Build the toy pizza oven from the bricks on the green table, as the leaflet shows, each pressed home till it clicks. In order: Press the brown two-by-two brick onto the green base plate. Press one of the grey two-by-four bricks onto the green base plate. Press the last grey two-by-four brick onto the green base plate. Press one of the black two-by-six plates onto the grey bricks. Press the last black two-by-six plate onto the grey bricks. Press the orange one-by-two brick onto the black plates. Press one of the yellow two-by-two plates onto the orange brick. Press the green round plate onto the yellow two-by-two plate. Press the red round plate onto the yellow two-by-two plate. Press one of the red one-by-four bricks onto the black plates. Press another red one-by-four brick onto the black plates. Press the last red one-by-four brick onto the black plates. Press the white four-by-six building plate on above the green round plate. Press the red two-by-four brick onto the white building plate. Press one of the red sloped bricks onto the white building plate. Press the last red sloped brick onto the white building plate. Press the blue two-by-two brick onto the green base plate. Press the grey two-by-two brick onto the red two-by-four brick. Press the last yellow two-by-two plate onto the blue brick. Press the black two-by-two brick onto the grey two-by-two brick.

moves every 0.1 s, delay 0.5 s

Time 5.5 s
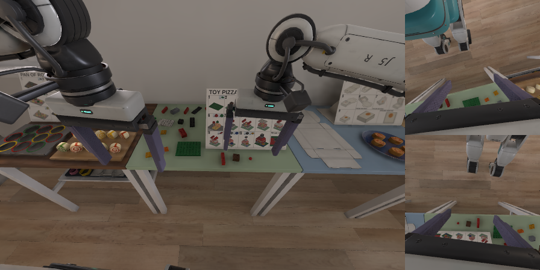C543 R539576312500600500401500514128e605519276 L464567293500600500401500514128e391513280 E508543

hold
R501505504
R502512510
R503521517
R503528522500500500460
R504533526500500500460
R505537530501500500460
R506539532501500500460
R506539533501500500460
R505540532
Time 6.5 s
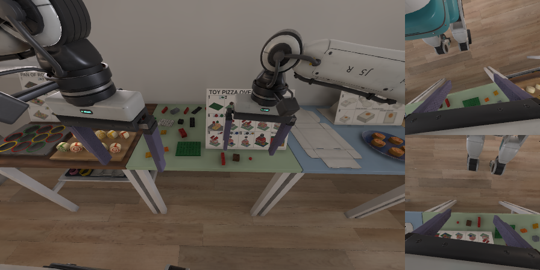C543 R540583318500600500401500514128e604522277 L464567293500600500401500514128e391513280 E508543

R505540532
R505537529
R504533525
R503527519
R503521514
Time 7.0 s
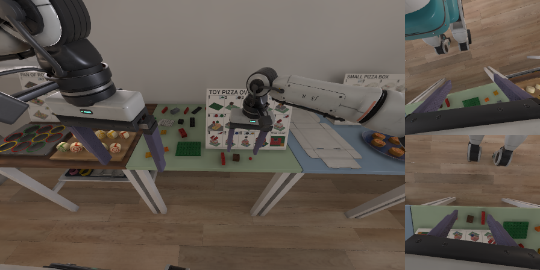C543 R543604335500600499401500514084e598533282 L464567293500600500401500514128e391513280 E508543

R502514508
R500508504
R499504502
hold
R500500500
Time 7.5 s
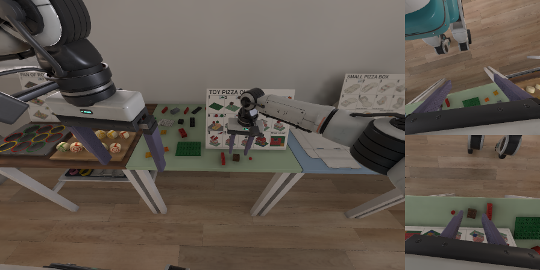C543 R545621347500600499401500514056e588543286 L464567293500600500401500514128e392513280 E508543

hold
hold
R500500500
R501506500500503500500
R502512499500505500500
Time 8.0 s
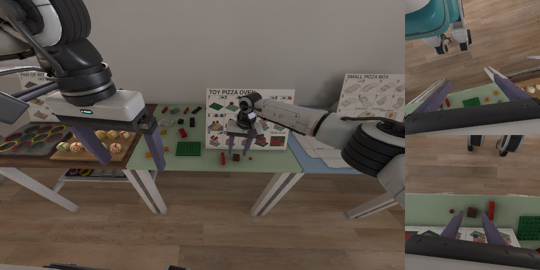C543 R545625349500600500401500514056e585546287 L464567293500600500401500514128e391513280 E508543

R501516499
R500517500
R500512500
R500505501
hold
hold
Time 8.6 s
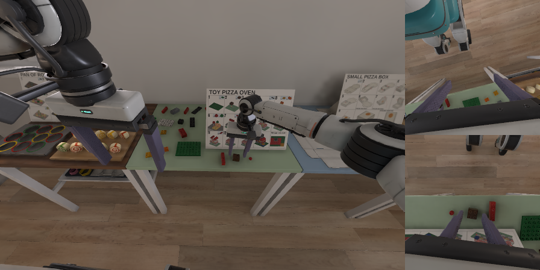C543 R546628349500600500402500518056e585547286 L464567293500600500401500514128e391513280 E508543

hold
R500500500500500500463
hold
hold
hold
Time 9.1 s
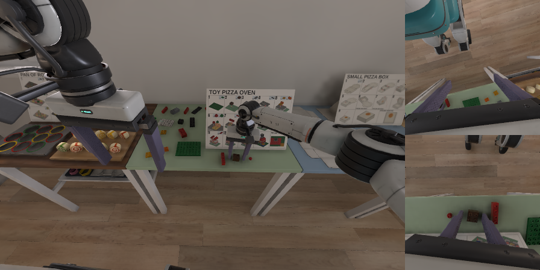C543 R546633349500600500402500518056e584550286 L464567293500600500401500514128e391513280 E508543

hold
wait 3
R499495498
R499487497
R498477493
R495470488
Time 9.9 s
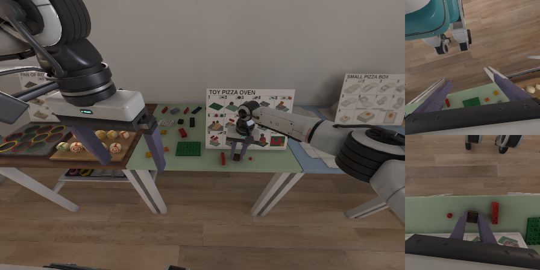C543 R546633349500600500402500518030e584550286 L464567293500600500401500514128e391513280 E508543

R493465483499500500500
R493461480
R492459479
R491459478e512475494
R492461479
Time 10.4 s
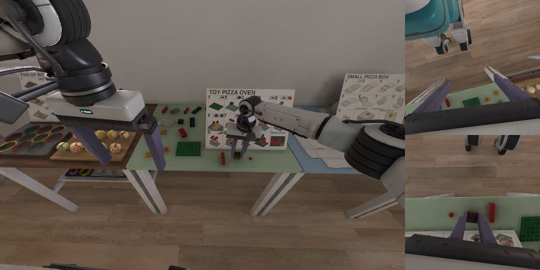C543 R545626347500600501402500518030e587546286 L464567293500600500401500514128e391513280 E508543

R493466482
R494473485
R495479489
R497486493
R499492496
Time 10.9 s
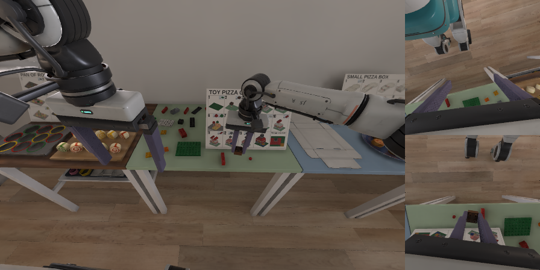C543 R541604336500600501402500518030e595535284 L464567293500600500401500514128e391513280 E508543

R499497497
hold
R500500500
hold
hold
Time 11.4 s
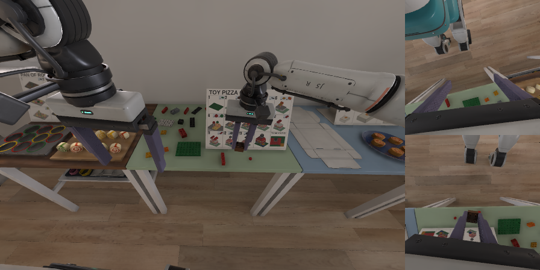C543 R538592329500600500402500518030e597528282 L464568293500600500401500514128e391513280 E508543

B503500503
B510500511
R500500501 B522500522
R499501502 B533501534
B543502544
L499501501 B551503553
B557503559
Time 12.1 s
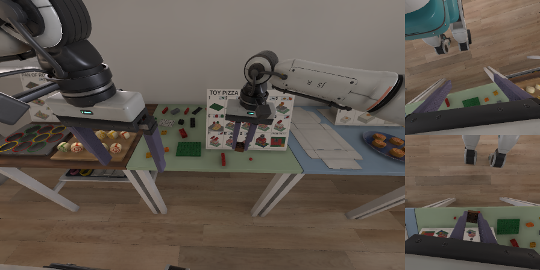C543 R538591329500600500402500518030e597527282 L464567293500600500401500514128e392513280 E508543

R499500501 L499500500 B562503563
L499500500 B564504566
B564504567
B562504565
B558503561
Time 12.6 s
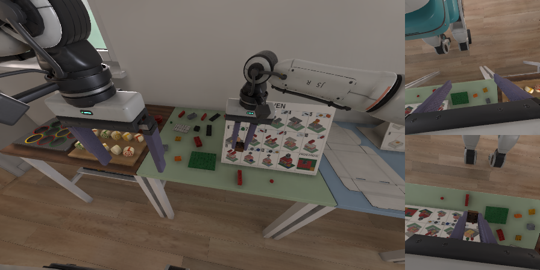C543 R538592329500600500402500518030e598527277 L464568293500600500401500514128e392513279 E508543

B552503555
B545502547
B536502537
B526501526
R501499498 L501499499 B514500515
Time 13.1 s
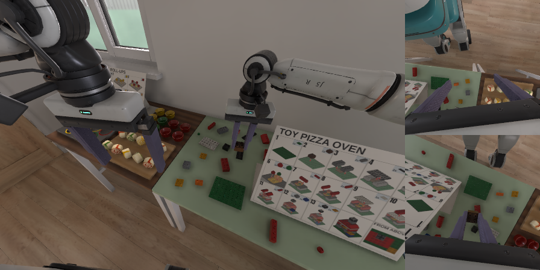C543 R538592329500600499402500518030e597527277 L464568293500600500401500514128e392513279 E508543

B504500508
R501499499 B500500512
L500500499 B499500521
B500500521
B501500511
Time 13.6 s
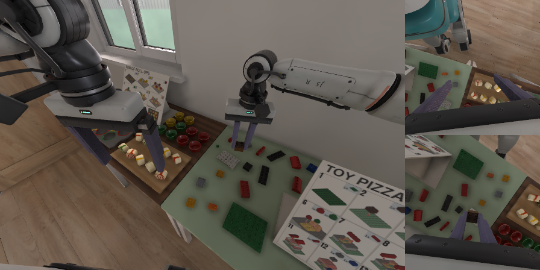C543 R538592329500600499402500518030e597527281 L464568293500600500401500514128e392513279 E508543

hold
hold
hold
hold
E497501
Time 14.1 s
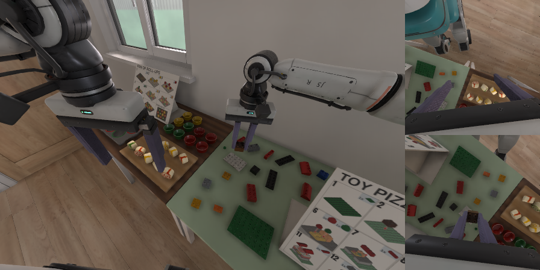C543 R538591329500600500402500518030e597527282 L464568293500600500401500514128e392513280 E508543

E479505
E449513
E420520
E406524
E414522
E441515
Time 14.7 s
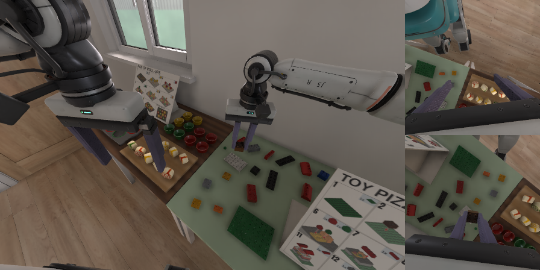C543 R538591329500600500402500518030e597527282 L464568293500600500401500514128e391513280 E508543

hold
hold
hold
hold
hold
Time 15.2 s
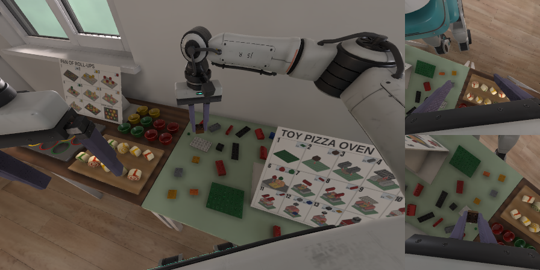C549 R497589335500600500402500480030e569525313 L442565274500600500403500476128e379511235 E486548

hold
R502498496
R506499492
R511507485500504500500
R514518478500507500500
R518525473500509500500
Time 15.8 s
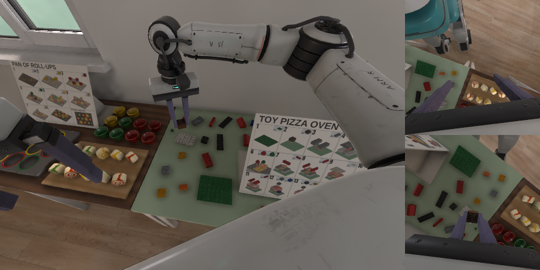C550 R485589334500600500405500470030e559524320 L437565268500600500406500465128e379510221 E480550

R519528470499510500500
R520529469499510500500
R520529469499510500500
R520527468499510500500
R521526467500510500500
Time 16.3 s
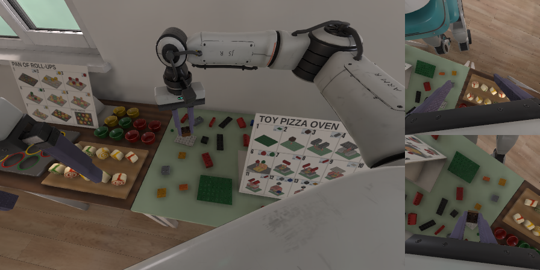C550 R490593326500600501403500476030e565525320 L437565268500600500406500465128e379510221 E480550

R521526467500511499500
R520525469499511499500
R518523473499509500500e510509498
R515521477500507500500e506510498
R511517483e504509499
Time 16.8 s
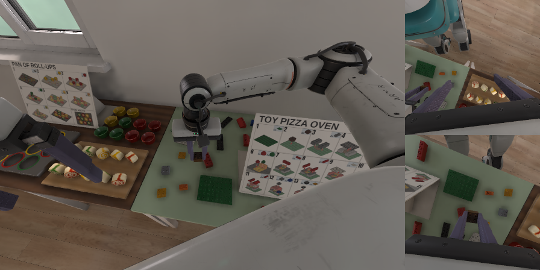C550 R502609308500600500400500496030e575533320 L437565268500600500406500465128e379510221 E480550

R507514488e502509499
R504510494499500500500e502506499
R502505498e500503499
R501502500
hold
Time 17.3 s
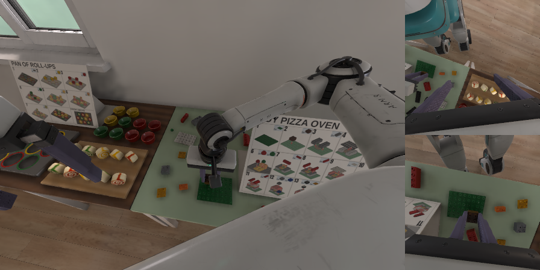C550 R512622293500600500401500513030e581539319 L437564268500600500406500465128e379510221 E480550

R500500500
hold
hold
hold
hold
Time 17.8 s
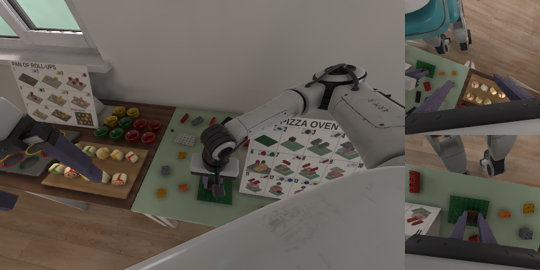C550 R513626291500600500401500513030e581542318 L437565268500600500406500465128e379510221 E480550

R499500498501500500500
R499501496
R500503497
R500504499
R499504500
R499504501
R500504500
R501504500
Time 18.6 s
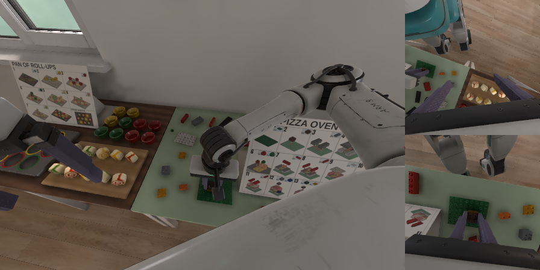C550 R513626290500600501401500513030e581543319 L437565268500600500406500465128e379510221 E480550

R501507499
R501510499
R501511499
hold
hold
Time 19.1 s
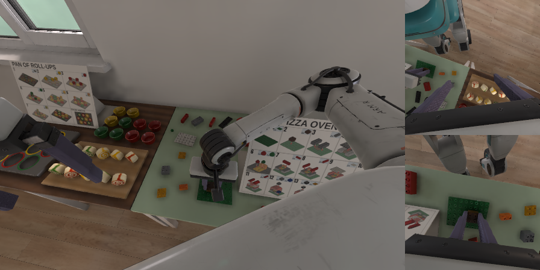C550 R513628290500600501401500513030e580544319 L437565268500600500406500465128e379510221 E480550

R501505500
R501499500
R501498500
hold
hold
R500501500
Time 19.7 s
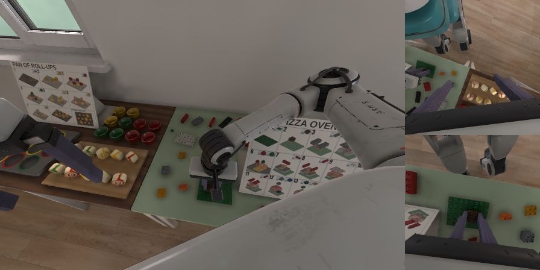C550 R513628290501600501401501513030e580544319 L437565268500600500406500465128e379510222 E480550

R500503500
R500504500
R500506500
R500509500
R500508500
R500507500
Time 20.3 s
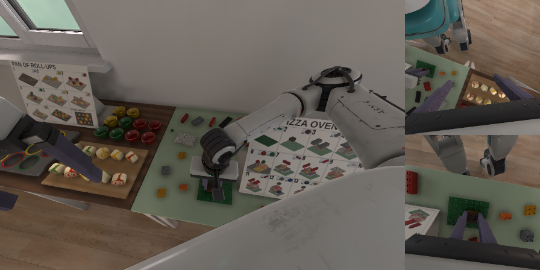C550 R513628290500600500401500513030e581544318 L437564268500600500406500465128e379510221 E480550

hold
hold
R500504500
R500501500500500500514
hold
